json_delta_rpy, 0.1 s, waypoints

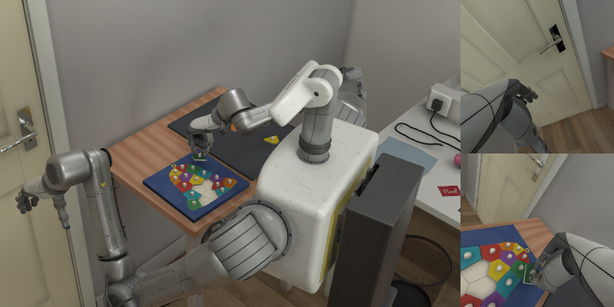R 555 -339 73, -1 0 -100, 98 21 -1, 1, tips 16 38 134, 17 63 136, 7 47 77, -11 43 68. L 635 225 225, 0 0 -100, -100 0 0, 104, tips 9 10 133, 25 -112 135, 6 -113 135, -11 -113 131. Base. Camera -296 971 1341, 38 -68 -63, -86 -51 3

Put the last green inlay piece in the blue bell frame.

{"right": {"position": {"x": -29.0, "y": 52.7, "z": -0.2}, "rotation": {"roll": -0.1, "pitch": -0.2, "yaw": -17.2}, "thumb": {"thumb_x": -0.2, "thumb_y": 3.7, "thumb_z": -0.9}, "index": {"index_x": 0.2, "index_y": -2.5, "index_z": -0.8}, "middle": {"middle_x": 0.0, "middle_y": -0.1, "middle_z": -0.2}, "ring": {"ring_x": 0.0, "ring_y": 0.0, "ring_z": 1.4}}, "left": {"position": {"x": 0.2, "y": 0.8, "z": -0.3}, "rotation": {"roll": -0.1, "pitch": -0.1, "yaw": 0.0}}, "base": {"forward": -0.1, "left": -0.5, "turn_left": 0.0}}
